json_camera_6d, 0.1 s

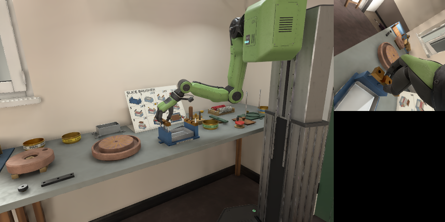R -17 54 1049, -12 84 53, -89 14 -43, 19, tips 15 27 124, 24 61 126, 7 61 125, -10 43 56. Base. Camera 438, -5 -97 -25
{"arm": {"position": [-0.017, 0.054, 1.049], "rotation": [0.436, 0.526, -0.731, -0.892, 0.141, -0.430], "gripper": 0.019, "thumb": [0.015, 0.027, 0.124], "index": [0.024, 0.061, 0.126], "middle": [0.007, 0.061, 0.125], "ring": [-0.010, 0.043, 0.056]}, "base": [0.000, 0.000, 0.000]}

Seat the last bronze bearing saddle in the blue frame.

{"arm": {"position": [-0.016, 0.058, 1.050], "rotation": [0.431, 0.523, -0.736, -0.895, 0.144, -0.422], "gripper": 0.004, "thumb": [0.016, 0.043, 0.120], "index": [0.023, 0.052, 0.123], "middle": [0.006, 0.054, 0.122], "ring": [-0.010, 0.043, 0.056]}, "base": [0.000, 0.000, 0.000]}
